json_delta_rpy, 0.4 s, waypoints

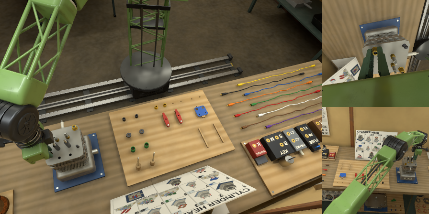R 1109 -334 193, 0 0 -100, -92 -38 0, 12. Base. Camera 1339 -40 864, -53 9 -85, 4 100 9

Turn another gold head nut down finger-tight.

{"arm": {"rotation": {"roll": 0.0, "pitch": 0.0, "yaw": -38.4}, "grip": 0.00}, "base": {"forward": 0.1, "left": -0.1, "turn_left": 0.0}}
